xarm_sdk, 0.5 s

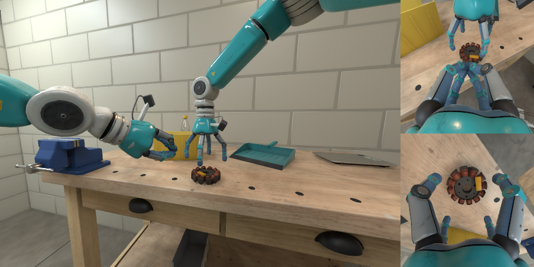R 517 -284 75, -1 1 -100, 72 69 0, 112, tips 0 -63 123, 62 0 123, 0 63 123, -63 0 123. L 495 -160 114, 24 -85 -46, -59 -51 63, 3, tips 0 9 124, 7 0 124, 0 -8 125, -7 0 124. Camera 156 -48 201, 85 -51 -12, -52 -86 0
right.set_servo_cartesian([517.0, -283.9, 74.5, 179.9, -0.6, 133.7])
right.set_gripper_position(756)
right.move_thumb(0.0, -62.8, 123.3)
right.move_index(62.0, 0.0, 123.4)
right.move_middle(0.0, 62.6, 123.3)
right.move_ring(-62.8, 0.0, 123.5)
left.set_servo_cartesian([495.4, -160.2, 114.3, 126.3, -38.6, -8.7])
left.set_gripper_position(21)
left.move_thumb(0.0, 8.7, 123.8)
left.move_index(7.3, 0.0, 124.4)
left.move_middle(0.0, -7.9, 124.7)
left.move_ring(-7.3, 0.0, 124.5)

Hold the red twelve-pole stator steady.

right.set_servo_cartesian([511.8, -283.9, 19.2, 179.9, -0.7, 133.7])
right.set_gripper_position(754)
right.move_thumb(0.0, -62.4, 123.0)
right.move_index(62.3, 0.0, 123.3)
right.move_middle(0.0, 63.0, 123.3)
right.move_ring(-63.1, 0.0, 123.4)
left.set_servo_cartesian([495.5, -160.2, 114.2, 126.3, -38.6, -8.7])
left.set_gripper_position(0)
left.move_thumb(0.0, 1.9, 120.6)
left.move_index(-2.7, 0.0, 119.8)
left.move_middle(0.0, 2.4, 119.9)
left.move_ring(2.7, 0.0, 119.8)
